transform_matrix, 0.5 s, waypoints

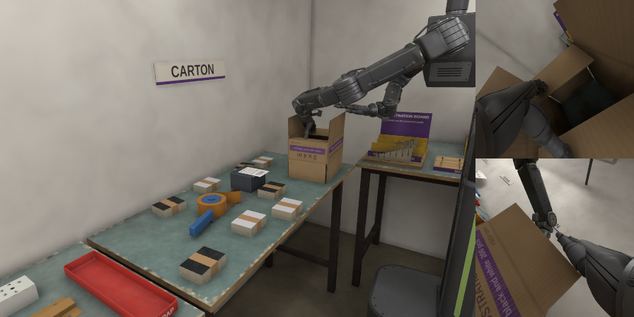R 421 -63 246, 69 23 -68, 56 42 71, 24, tips 47 87 63, 23 120 82, 4 127 89, -15 123 81, -33 103 71. L 559 32 176, 0 0 -100, -7 100 0, 81, tips 13 31 89, 18 -110 89, 3 -111 91, -10 -111 88, -26 -106 69. Base. Camera 81 1410 531, 52 -80 -30, -85 -53 -4
right matrix: -0.452 0.564 0.691 0.421 0.878 0.417 0.233 -0.063 -0.157 0.712 -0.684 0.246; gripper: 0.024; thumb: 0.047 0.087 0.063; index: 0.023 0.120 0.082; middle: 0.004 0.127 0.089; ring: -0.015 0.123 0.081; little: -0.033 0.103 0.071
left matrix: -0.997 -0.075 0.005 0.559 -0.075 0.997 0.003 0.032 -0.005 0.003 -1.000 0.176; gripper: 0.081; thumb: 0.013 0.031 0.089; index: 0.018 -0.110 0.089; middle: 0.003 -0.111 0.091; ring: -0.010 -0.111 0.088; little: -0.026 -0.106 0.069
base: 0.000 0.000 0.000

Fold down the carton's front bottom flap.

right matrix: -0.468 0.536 0.702 0.446 0.864 0.445 0.237 -0.064 -0.186 0.717 -0.672 0.219; thumb: 0.048 0.087 0.063; middle: 0.004 0.130 0.084; little: -0.033 0.103 0.072
left matrix: -0.997 -0.076 0.003 0.558 -0.076 0.997 0.001 0.033 -0.003 0.001 -1.000 0.173; thumb: 0.014 0.031 0.090; index: 0.018 -0.111 0.089; middle: 0.004 -0.107 0.093; ring: -0.010 -0.112 0.087
